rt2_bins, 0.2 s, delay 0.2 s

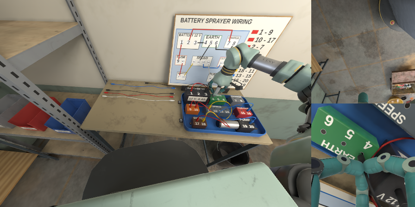R 484 -441 81, 0 0 -100, 18 98 0, 2, tips 0 -7 131, 8 4 132, -9 4 132. L 220 383 326, 0 0 -100, 0 -100 0, 142, tips 0 82 147, 71 -41 147, -71 -41 147. Base. Head -10 50. Camera 100 -13 530, 63 -11 -77, -17 -99 0

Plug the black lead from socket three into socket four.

0 128 126 127 128 128 128 255 128 128 128 128 128 128 128 128 128 128 128 128 128 128 128 0 128 128 128 128 128 128 128 128 128 128 128 128 128 128
